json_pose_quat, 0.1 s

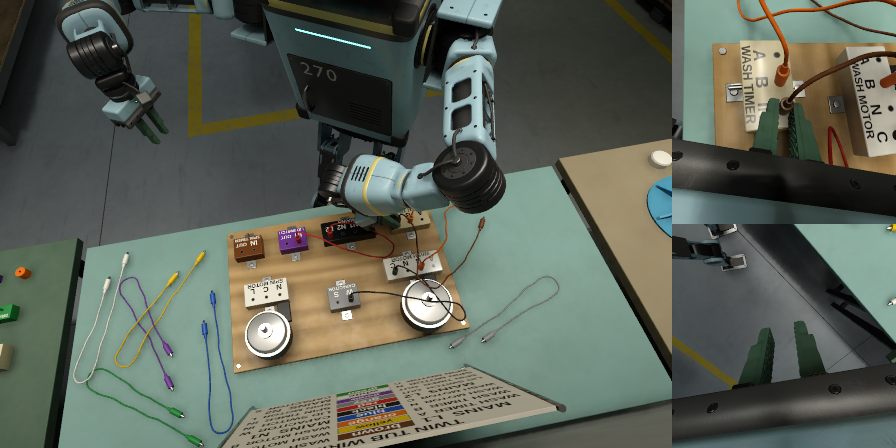R 379 -339 237, 0 15 -99, 100 1 0, 23. L 281 228 46, -21 64 -74, 95 31 0, 12. Base. Camera 763 323 916, -42 -23 -88, -41 91 -5
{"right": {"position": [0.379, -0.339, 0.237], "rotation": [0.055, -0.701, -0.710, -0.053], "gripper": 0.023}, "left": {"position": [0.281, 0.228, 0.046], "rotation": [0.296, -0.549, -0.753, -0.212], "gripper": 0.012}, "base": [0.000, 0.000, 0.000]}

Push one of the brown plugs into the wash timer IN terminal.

{"right": {"position": [0.379, -0.339, 0.238], "rotation": [0.054, -0.701, -0.710, -0.053]}, "left": {"rotation": [0.289, -0.551, -0.755, -0.208], "gripper": 0.027}}
